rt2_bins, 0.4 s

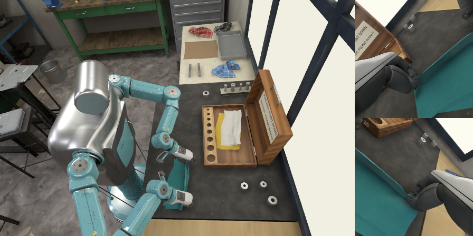R 445 -259 17, -13 1 -99, 99 -6 -13, 0, tips 17 42 123, 22 56 125, 5 53 123. L 456 -63 23, 0 0 -100, -100 6 0, 0, tips 14 -44 121, 22 -53 124, 4 -55 124. Base. Camera 553 -555 1005, -13 63 -77, 99 5 -12

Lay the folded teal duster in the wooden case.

0 129 129 147 128 124 130 255 128 128 128 128 127 128 128 127 128 128 128 146 128 128 130 255 128 127 129 128 129 128 128 128 128 128 128 128
